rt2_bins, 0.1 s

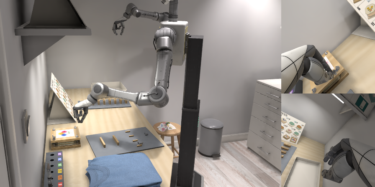R 550 -365 552, 0 -1 -100, 99 17 0, 22, tips 15 32 134, 26 70 136, 7 70 135, -11 43 71. L 512 526 113, 7 5 -100, -94 -33 -8, 0, tips 17 -43 134, 18 -56 136, 7 -48 68, -11 -46 60. Base. Camera -171 1937 772, 21 -93 -30, -97 -23 2

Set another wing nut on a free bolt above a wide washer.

0 128 128 128 128 128 128 202 128 128 128 128 128 128 128 128 128 128 128 128 143 136 130 127 127 146 255 128 128 128 128 128 128 128 128 128 128 128 128 128 128 128
